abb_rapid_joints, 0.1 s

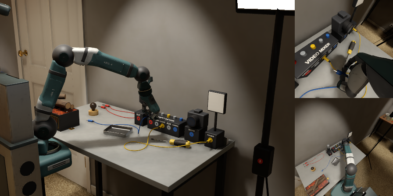R joints 33 12 100 57 55, 491 -240 111, 12 51 -85, 12 -86 -50, 1, tips 18 34 106, 20 55 108, 6 45 63. Torso joints 411. Camera -636 -1294 669, 70 66 -28, 69 -73 1
MoveAbsJ [33.4,12.1,99.6,56.6,54.9], vmax, fine, tool0;
g_MoveTo 0.7;
Set_thumb [18.2,34.4,106.3];
Set_index [19.9,55.5,107.6];
Set_middle [6.5,44.6,63.2];
Set_torso [411.1];

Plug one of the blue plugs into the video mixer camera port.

MoveAbsJ [36.4,21.7,90.0,60.1,58.4], vmax, fine, tool0;
g_MoveTo 0.0;
Set_thumb [19.0,44.2,101.2];
Set_index [20.7,46.8,102.7];
Set_middle [6.5,44.6,63.1];
